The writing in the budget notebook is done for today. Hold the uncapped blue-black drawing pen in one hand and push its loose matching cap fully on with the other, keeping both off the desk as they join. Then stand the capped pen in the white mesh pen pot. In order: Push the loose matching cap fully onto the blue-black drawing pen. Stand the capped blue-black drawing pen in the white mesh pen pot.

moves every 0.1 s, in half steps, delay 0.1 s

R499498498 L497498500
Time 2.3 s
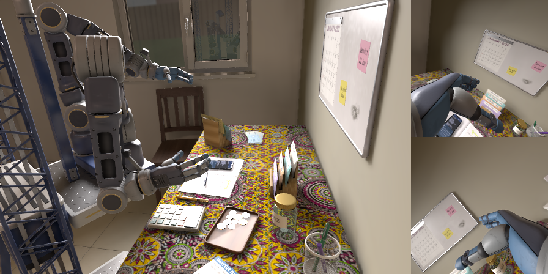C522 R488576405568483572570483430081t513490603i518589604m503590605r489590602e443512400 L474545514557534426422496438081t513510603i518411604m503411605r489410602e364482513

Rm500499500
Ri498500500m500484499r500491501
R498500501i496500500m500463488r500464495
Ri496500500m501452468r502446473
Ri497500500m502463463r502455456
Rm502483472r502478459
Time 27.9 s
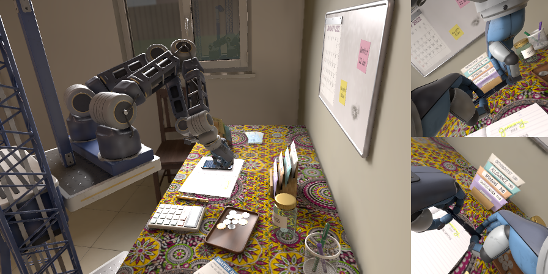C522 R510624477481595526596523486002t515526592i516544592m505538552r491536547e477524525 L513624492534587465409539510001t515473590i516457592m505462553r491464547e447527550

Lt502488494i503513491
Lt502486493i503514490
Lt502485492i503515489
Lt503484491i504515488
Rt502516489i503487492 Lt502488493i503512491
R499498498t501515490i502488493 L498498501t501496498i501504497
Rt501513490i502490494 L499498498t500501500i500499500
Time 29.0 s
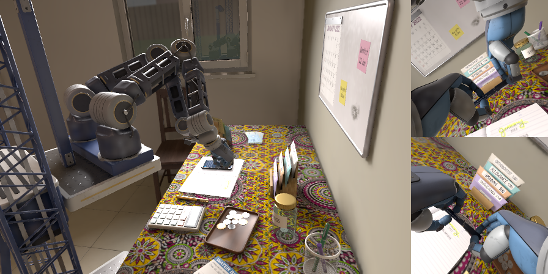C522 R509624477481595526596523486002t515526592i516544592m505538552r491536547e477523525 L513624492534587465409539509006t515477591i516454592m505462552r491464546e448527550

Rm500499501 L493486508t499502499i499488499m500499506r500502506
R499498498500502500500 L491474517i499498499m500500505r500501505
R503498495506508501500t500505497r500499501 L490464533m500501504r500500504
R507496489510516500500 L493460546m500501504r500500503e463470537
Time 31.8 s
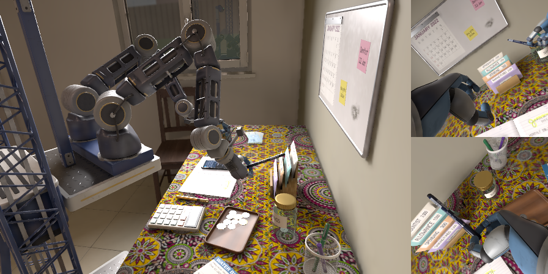C522 R533613452559537572524577441003t515526591i516544592m505537555r491535548e496509477 L513610512534587465409539509018t514482590i514439591m505463562r491466555e433517564

R515488473526528500500
R515488473526528500500
R516488472527528499500
R515488471528528501500
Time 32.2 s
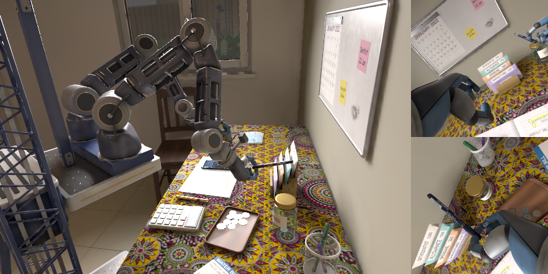C522 R537611445573524563512588453003t515526591i516544592m505537555r491535548e496507470 L513610512534587465409539509018t514482590i514439591m505463562r491466555e433517564

R514488469528526501500
R515488471528526501500
R515488471527526499500
R513488472527526499500
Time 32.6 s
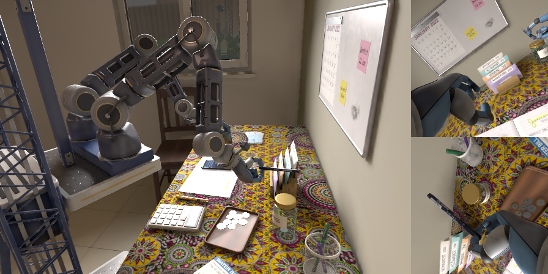C522 R541608439585512551504596472003t515526591i516544592m505537555r491535548e495507462 L513610512534587465409539509018t514482590i514439591m505463562r491466555e433517564

R512486470530526499500
R514486469530524499500
R514486469530524499500
R514486469530524499500
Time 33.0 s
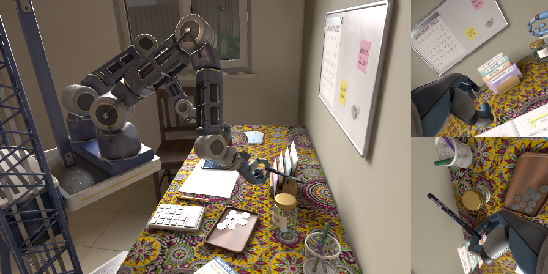C522 R545605432594502535501600493003t515526591i516544592m505537555r491535548e494506455 L513610512534587465409539509018t514482590i514439591m505463562r491466555e433517564

R512486470530524499500
R512486470532524498500
R514486469532522498500
R512486470532522498500
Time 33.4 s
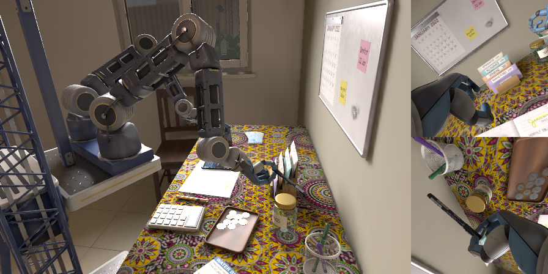C522 R548602425598495517502599516003t515526591i516544592m505537555r491535548e493505448 L513610512534587465409539509018t514482590i514439591m505463562r491466555e433517564

R511484469532522498500
R511484469533520497500e496502478
R511484469533520497500e496502478
R512486470533520497500
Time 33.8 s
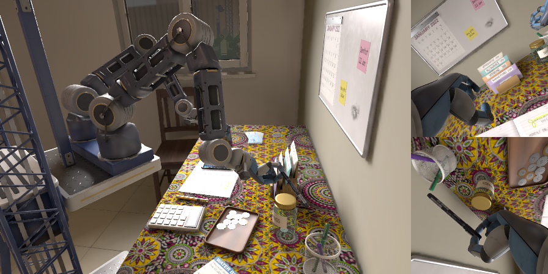C522 R552599417600492500508592539003t515526591i516544592m505537555r491535548e491505443 L513610512534587465409539509018t514482590i514439591m505463562r491466555e433517564

R511484469533518497500
R511484469533518497500
R509484470534518499500
R511482469536518497500
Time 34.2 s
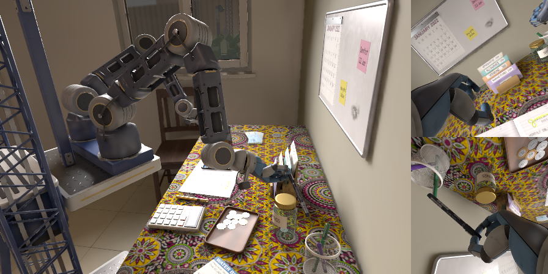C522 R554597410598492483517579559003t515526591i516544592m505537555r491535548e489505437 L513610512534587465409539509018t514482590i514439591m505463562r491466555e433517564

R508482468535516496500
R508482468535516496500
R507484469535516496500
R508482468535514496500
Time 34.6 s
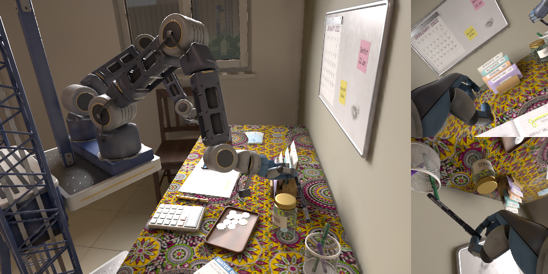C522 R557593403595496469527561575003t515526591i516544592m505537555r491535548e487505431 L513610512534587465409539509018t514482590i514439591m505463562r491466555e433517564

R508482471535514496500
R507482469536514494500
R503482472536512494500
R502482473535512496500
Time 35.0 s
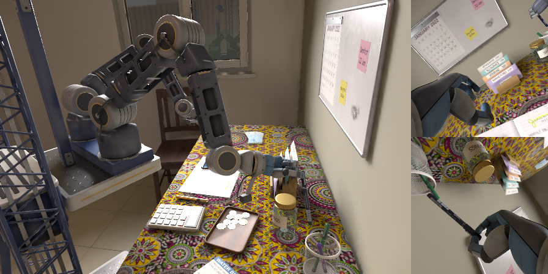C522 R559590396591503459537538585003t515526591i516544592m505537555r491535548e484505426 L513610512534587465409539509018t514482590i514439591m505463562r491466555e433517564

R500482477532510495500
R500484477528508493500
R501486479523508494500
R501486479520506497500
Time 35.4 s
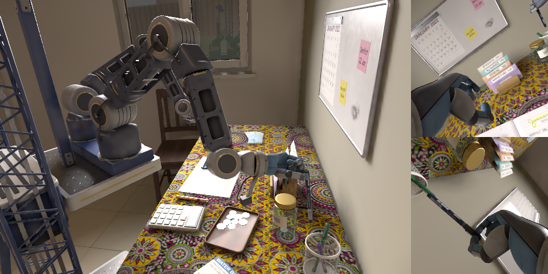C522 R559587391588510454545516588003t515526591i516544592m505537555r491535548e481505421 L513610512534587465409539509018t514482590i514439591m505463562r491466555e433517564

R506486478516504498500
R507486477509504498500
R503492485504502499500
hold
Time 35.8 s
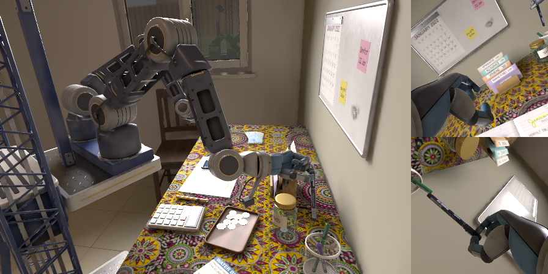C522 R561585386586514452548505587003t515526591i516544592m505537555r491535548e480506419 L513610512534587465409539509018t514482590i514439591m505463562r491466555e433517564

R499498498
hold
hold
hold
R497516500500500503500
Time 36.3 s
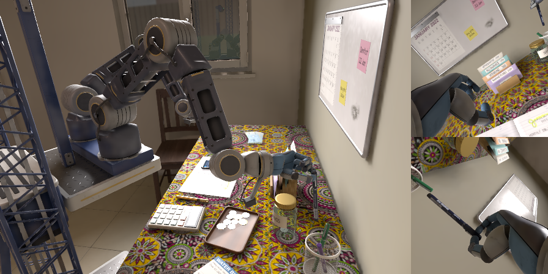C522 R561584385586514452548504587003t515526591i516544592m505537555r491535548e480506418 L513610512534587465409539509018t514482590i514439591m505463562r491466555e433517564

R497538500501500504500
R499554498501500504500
R499564496e524546489
R499566496
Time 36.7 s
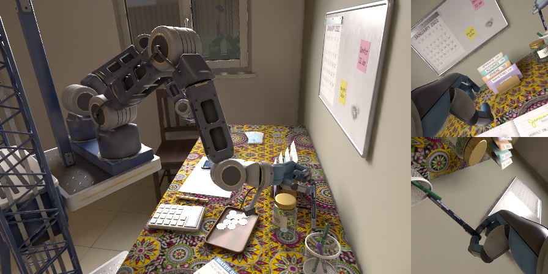C522 R561594385586517452548505587003t515526591i516544592m505537555r491535548e482511417 L513610512534587465409539509018t514482590i514439591m505463562r491466555e433517564

R500566497
R500558497500500500500
R499556498
R499550498
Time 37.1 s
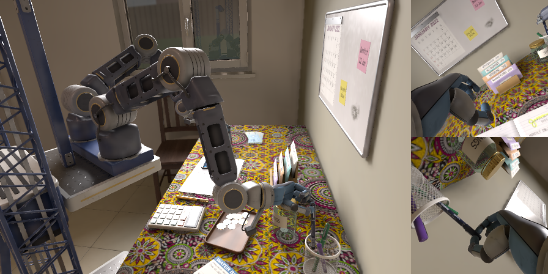C522 R562608384586517452548505587003t515526591i516544592m505537555r491535548e487522413 L513610512534587465409539509018t514482590i514439591m505463562r491466555e433517564

R499544498
R499538498
R499532498
R499526498
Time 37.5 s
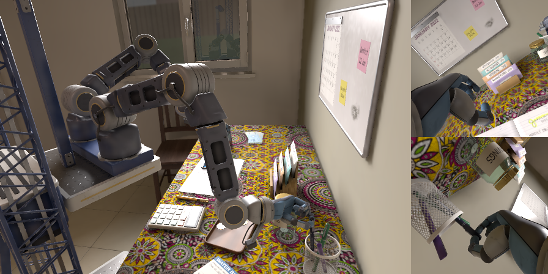C522 R562618384586517452548505587003t515526591i516544592m505537555r491535548e489531410 L513610512534587465409539509018t514482590i514439591m505463562r491466555e433517564

R499522498
R499518498
R497514500e508516504
hold
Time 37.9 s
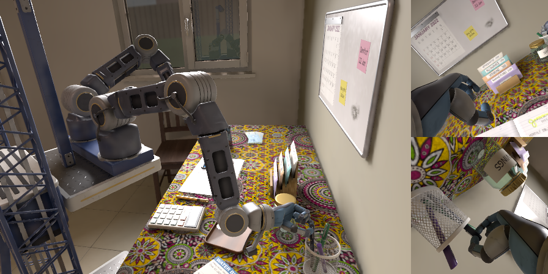C522 R562622384586517452548505587003t514526591i516545592m505537555r491535548e490536409 L513610512534587465409539509018t514482590i514439591m505463562r491466555e433517564

Rt502506496i501494497m500500499
Rt502507496i501493497
Rt502508495m500500498r500501499
Rt502506496i501494497m500500499
Rt500502499i500498499m500500501r500500499
Rt500499500i500501500m500500501r500499501
Rt500497500i500503500
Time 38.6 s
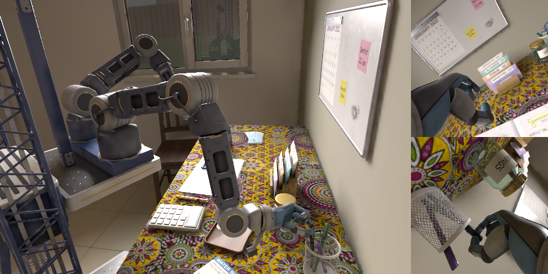C522 R562623384586517452548505587003t514526591i516545593m506537553r491536547e490537410 L513610512534587465409539509018t514482590i514439591m505463562r491466555e433517564

R499502498t500495500i500506500
R499498498t499490500i498515499m500499504r500499503
Rt500495499i498512499m500500505r500499505
Rt500499499m500500505
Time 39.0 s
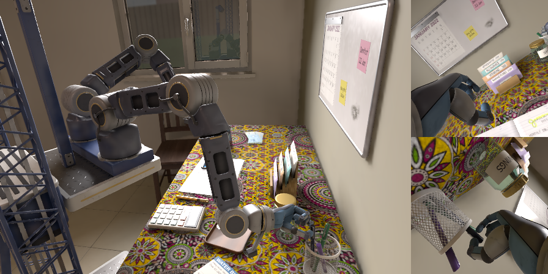C522 R562623384586517452548505587011t513520591i516551592m506537555r491535549e490537410 L513610512534587465409539509018t514482590i514439591m505463562r491466555e433517564

Ri499502500m500500505r500499504
Rt501502500r500500503
Rr500500502
hold
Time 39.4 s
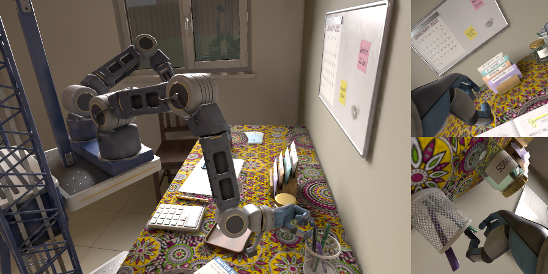C522 R562623384586517452548505587016t513519590i514559592m505537561r491534554e490537410 L513610512534587465409539509018t514482590i514439591m505463562r491466555e433517564

R497496500
R494484502
R491468505
R482452509
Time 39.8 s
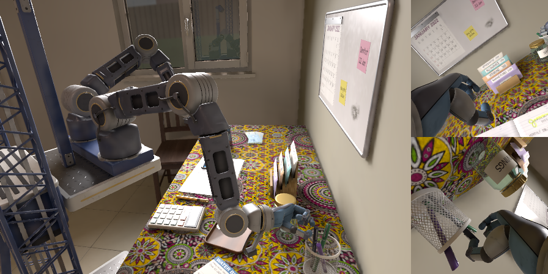C522 R562622384586517452548505587016t514520591i514559592m505536562r491534555e490536410 L513610512534587465409539509018t514482590i514439591m505463562r491466555e433517564

R474444513
R468442515
R465448517
R468456517500500500500
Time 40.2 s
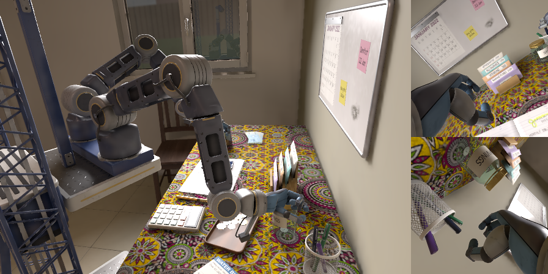C522 R557611387586517451548505587016t514520591i514559592m505536562r491534555e487524412 L513610512534587465409539509018t514482590i514439591m505463562r491466555e433517564

R473462514
R479470512
R483478508
R488488504
